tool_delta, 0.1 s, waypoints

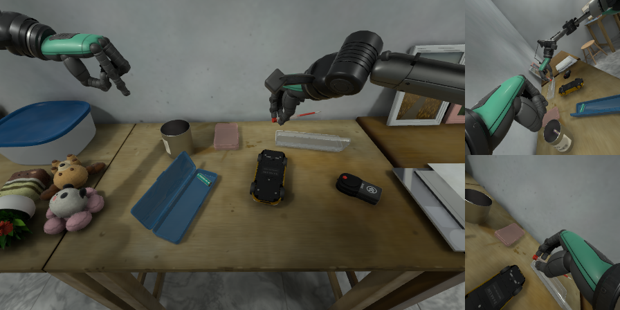R 107 262 429, -7 97 23, -26 -24 94, 8, tips 15 35 125, 24 57 125, 6 57 125, -10 42 56, -22 41 51. L -226 174 400, 49 87 4, -87 49 0, 0, tips 21 -44 81, 17 -48 125, 6 -43 74, -10 -40 66, -23 -39 60. Base. Head 5 25. Camera 419, -2 67 75, 100 2 0

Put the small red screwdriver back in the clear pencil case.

R463520512502493530492t501508497i499496499m500496499r500500500l501499501 L499501500t500500500i499499500m500500500r500500500l500500500 B500500500 E499500
